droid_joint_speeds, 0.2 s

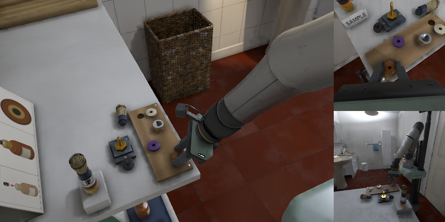R joints -83 35 -45 135 -59 -35 -125, 362 354 28, 28 50 -82, 87 -50 0, 34. Torso joints 505. Camera -20 505 636, 65 -22 -73, -39 -92 -6

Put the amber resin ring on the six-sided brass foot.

[0.00, -0.01, 0.00, 0.00, -0.01, 0.01, 0.01, 1.00, 0.000]
